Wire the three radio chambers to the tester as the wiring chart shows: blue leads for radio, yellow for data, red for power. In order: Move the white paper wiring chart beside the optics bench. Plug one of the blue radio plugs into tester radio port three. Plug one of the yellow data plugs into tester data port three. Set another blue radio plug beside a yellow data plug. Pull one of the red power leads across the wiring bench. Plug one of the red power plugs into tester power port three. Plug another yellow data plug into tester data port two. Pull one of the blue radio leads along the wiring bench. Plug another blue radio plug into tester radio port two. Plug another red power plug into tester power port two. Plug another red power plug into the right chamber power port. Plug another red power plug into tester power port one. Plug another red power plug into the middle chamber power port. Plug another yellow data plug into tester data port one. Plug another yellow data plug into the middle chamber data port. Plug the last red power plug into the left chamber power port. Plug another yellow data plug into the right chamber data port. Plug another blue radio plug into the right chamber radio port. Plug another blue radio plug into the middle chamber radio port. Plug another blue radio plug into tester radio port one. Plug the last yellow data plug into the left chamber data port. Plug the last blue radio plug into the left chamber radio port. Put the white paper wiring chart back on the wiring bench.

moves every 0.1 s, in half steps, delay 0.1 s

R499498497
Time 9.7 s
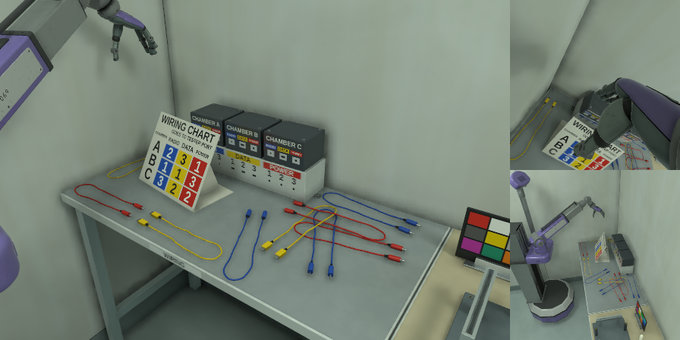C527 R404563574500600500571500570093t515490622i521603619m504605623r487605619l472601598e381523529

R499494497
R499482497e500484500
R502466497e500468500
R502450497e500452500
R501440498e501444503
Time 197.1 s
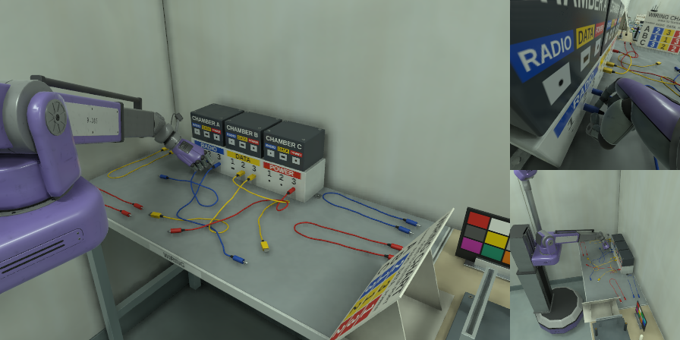C527 R453660572531587540579500439000t517536603i519561603m507533570r492529564l482531556e411609544

R497490493t500498499i500501500l501500500
R491474487t500495500i500504501m500500501r500500501l500500501
R488460481t500497501i500502501m500500505r500500503l500499504
R492454471499506502500t500497501i499502501m500501507l500499505
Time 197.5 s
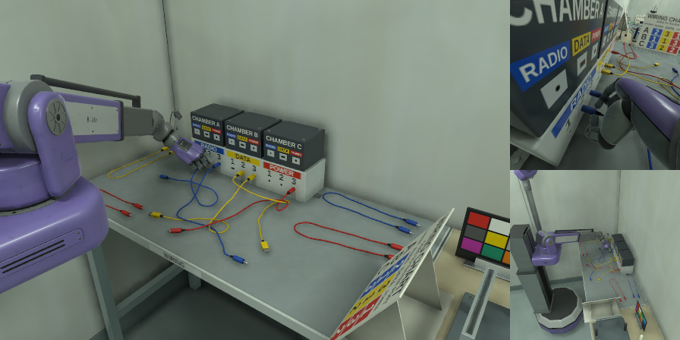C527 R451655570530587539579500439001t517532603i519564605m507533573r492529566l482530558e410605542

R503456462499514502500m499502509r499500503l501499506
R521460444496522502500m499503509r499500503l500501508
R538464425496526502500t501500500m499502507r499502508
R551474414498528503500m500501505
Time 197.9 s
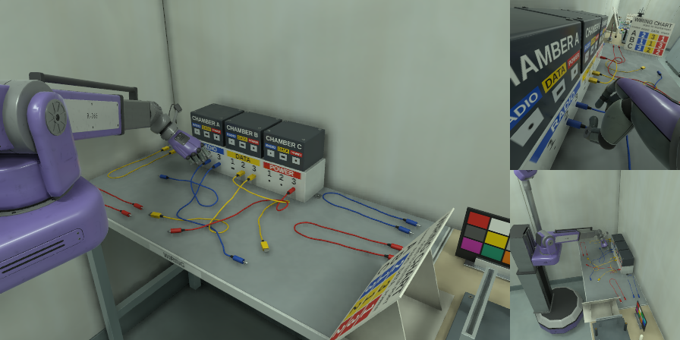C527 R454648560533588534571500430004t517531604i518564605m506535583r492530572l482530565e413598537

R558484411498526503500m500501503r500502504
R562494412497526505500m500501503r500501503l501501502
R563498410495526504500l500501502
R565502411498526503500l500501502
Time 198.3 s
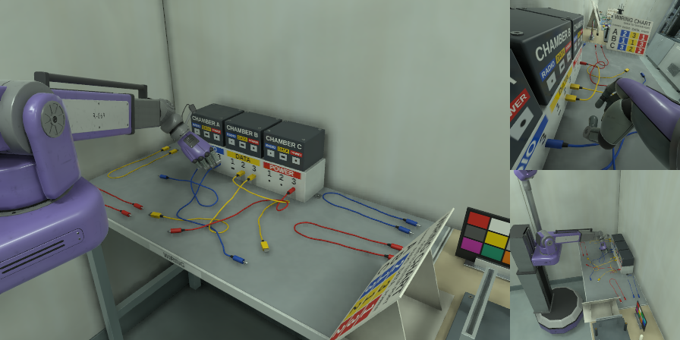C527 R466647543536589527558501419004t518531604i518564605m506536586r492531577l482531568e424595527

R561504413498524503500l500501502
R552504429498520503500l500501502
R538502446497514501500
R521500471
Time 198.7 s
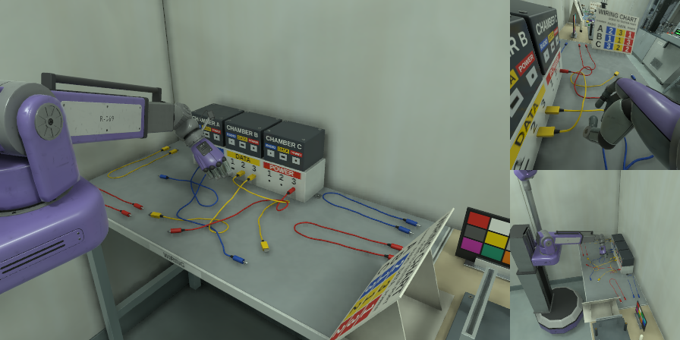C527 R476648529537590521547501412004t518531604i518564605m506536586r492532578l482532570e434595519

R508500486500504500500
R502498497
hold
R501498498
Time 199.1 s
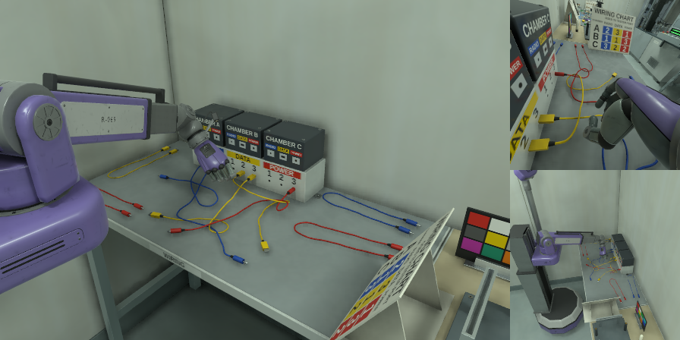C527 R477648528538590520546501411004t518531604i518564605m506536586r492532578l482532570e435595518

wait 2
B501491500
B504476500
B507461501
B509451501
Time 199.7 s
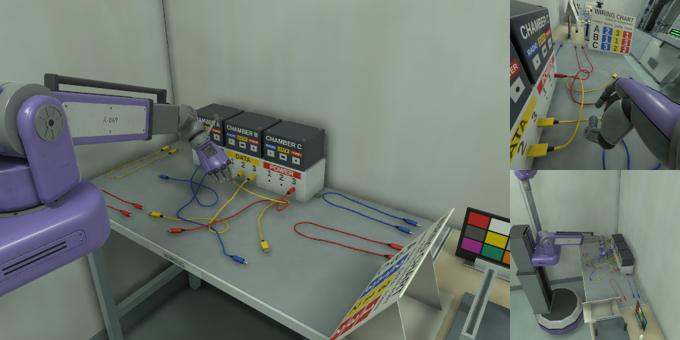C527 R482648524538590520546501411004t518531604i518564605m506536586r492532578l482532570e443595512

B509448500
B508452500
B506461501
B504476500
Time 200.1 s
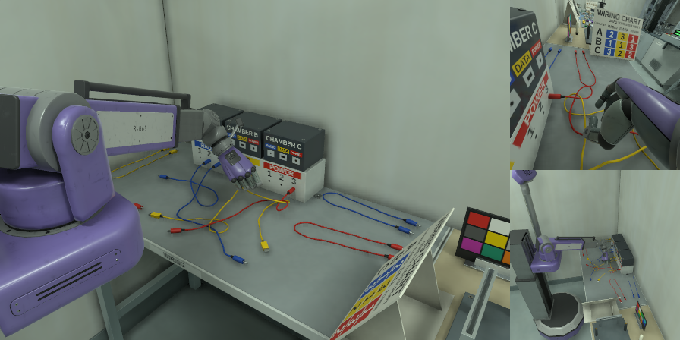C527 R500648511537590521546501411004t518531604i518564605m506536586r492532578l482532570e458595501

hold
hold
hold
hold
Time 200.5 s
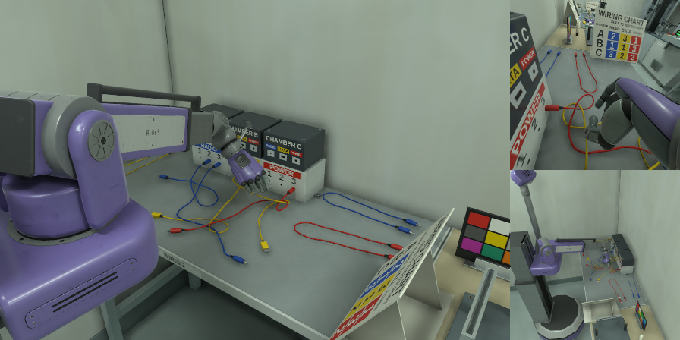C527 R502648510538590521546501411004t518531604i518564605m506536586r492532578l482532570e460595500

hold
R520496487500506500500
R543494473499512502500
R573492456500518504500
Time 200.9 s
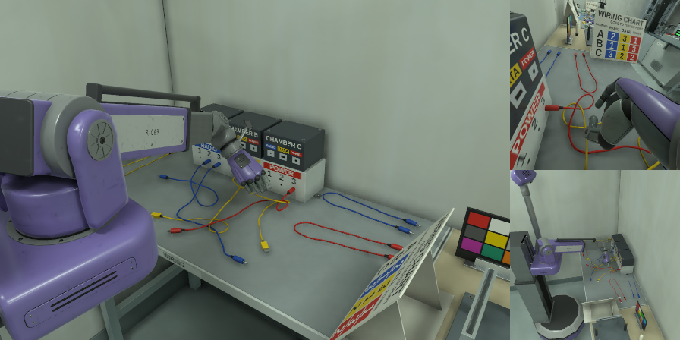C527 R506647508538591519543501409004t518531604i518564605m506536586r492532578l482532570e464595499

R592490444500524504500
R605490438500528504500
R608490438500530504500
R606492437500530504500
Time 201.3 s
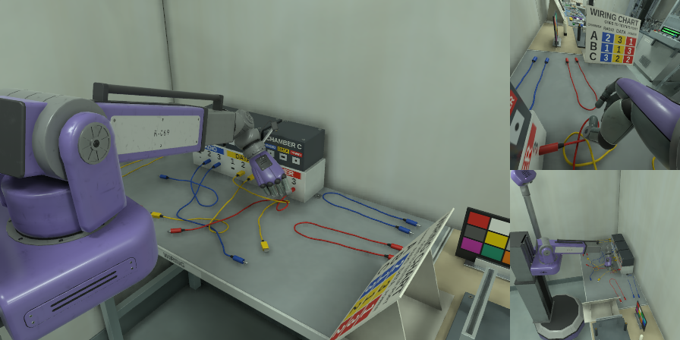C527 R522646498537592513529502404004t518531604i518564605m506536586r492532578l482532570e483593495

R607494435500530504500
R608496438500528504500
R605498438500528504500
R608502438500530504500
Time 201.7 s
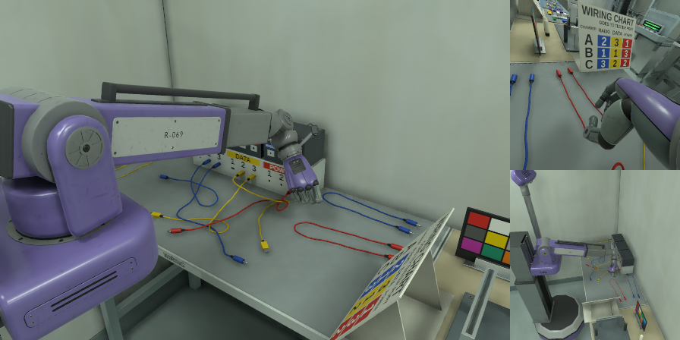C527 R542645486536593506510503401004t518531604i518564605m506536586r492532578l482532570e506592490

R606506437500532504500
R608514438500534504500
R604522440501534506500
R590530448502532504500
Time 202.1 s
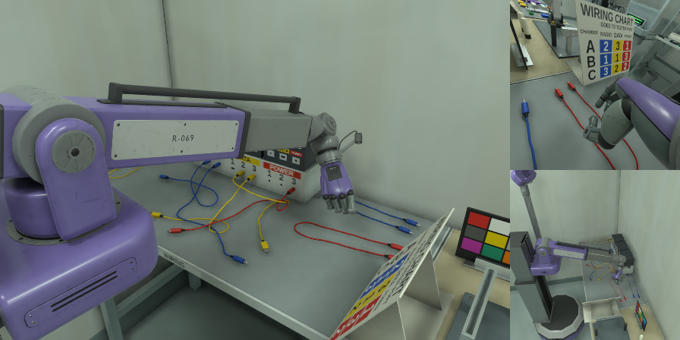C527 R562647473533595499488503401004t518531604i518564605m506536586r492532578l482532570e532594485

R573536459502528504500
R550534473501522503500
R530528483501516503500
R514518490500510500500
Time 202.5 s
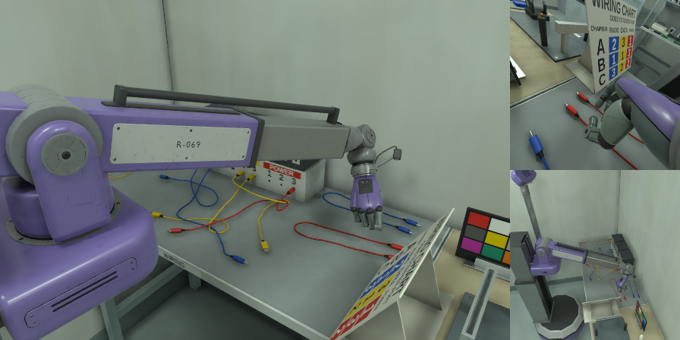C527 R575654466529596494471503404004t518531604i518564605m506536586r492532578l482532570e547600482

R509510494500506500500
hold
R501500498
hold
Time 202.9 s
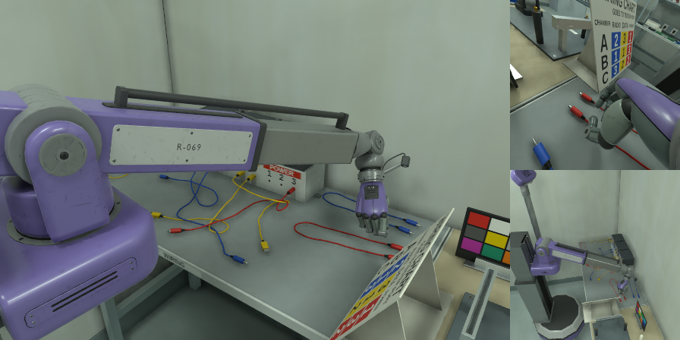C527 R577657465528596493467503406004t518531604i518564605m506536586r492532578l482532570e549601481

hold
R517516492503502499500
R536532485503504499500
R536542485
R524538489
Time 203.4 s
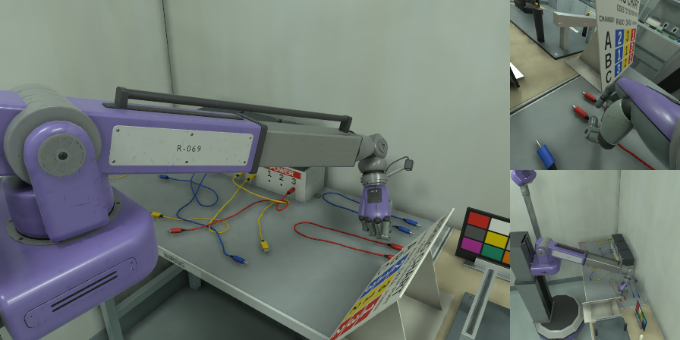C527 R581661463529596494465504406004t518531604i518564605m506536586r492532578l482532570e554606480

R509532494
R504526498t500502500i500498499
R501518498t500505500i501495499
hold
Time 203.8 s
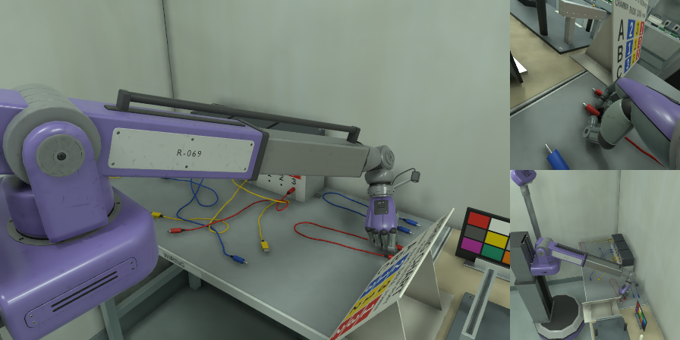C527 R583667463529596494465504406003t518532604i518563604m506536586r492532578l482532570e556610480

R498506499i501496500
Rt500499500i500500501
Rt500501499i500498499m500500499r500499498l501500499
Rt500504498i500495498m500498496r500499496l501499496
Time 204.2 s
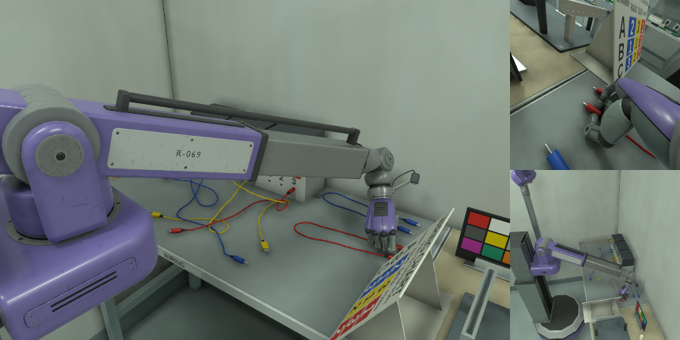C527 R583667463529596494465504406000t518534603i519560603m506536586r492531578l482532570e556611479

Rt500506497i501494497
Ri501495498m500498496r500499496l502499496
Rt500507497i501493497m500498496r500499496l502500496
Rm500498496r500499496l501500496
